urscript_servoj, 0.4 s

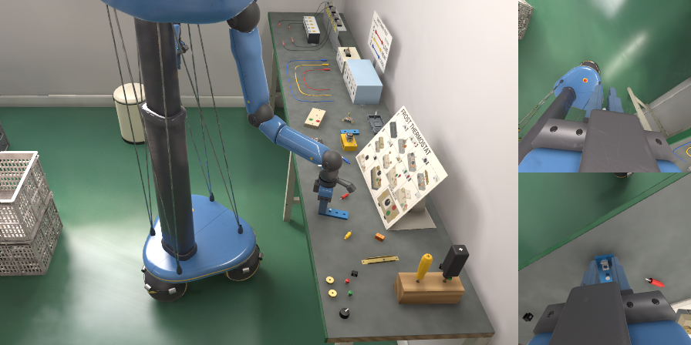R joints 90 9 80 0 -89 155, 81 -625 29, 0 0 -100, 90 43 0, 26. L joints 40 -8 118 0 -110 34, 309 407 135, 0 0 -100, 96 -27 0, 13. Torso joints 784. Base. Camera -1024 -1160 1246, 60 46 -66, 63 -77 4
servoj([1.5681, 0.1555, 1.3960, -0.0026, -1.5514, 2.7011]) # right
rq_move(184) # right
servoj([0.6978, -0.1359, 2.0598, 0.0005, -1.9247, 0.5950]) # left
rq_move(219) # left
set_torso([0.784])
set_base([0.000, 0.000, 0.0000])

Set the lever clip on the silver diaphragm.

servoj([1.5674, 0.1555, 1.3982, -0.0025, -1.5537, 2.7017]) # right
rq_move(255) # right
set_base([0.000, 0.000, 0.0001])
